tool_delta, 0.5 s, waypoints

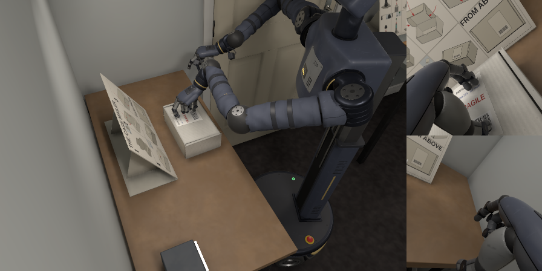R -13 937 1230, -34 94 -2, -94 -34 -4, 47, tips 15 4 124, 15 89 125, 6 43 74, -10 40 66, -22 39 60. L -63 968 981, -1 100 -7, 91 4 42, 60, tips 15 -9 124, 23 -85 125, 6 -84 125, -10 -40 66, -21 -40 59. Base. Camera 1068, 1 75 66, 100 -1 0

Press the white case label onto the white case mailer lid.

R501500499500500500499t500500500i500500500m500500500r500500500l500500500 L500531508497500500499t500499500i501500500m500499501r500500500l500500500 B500500500
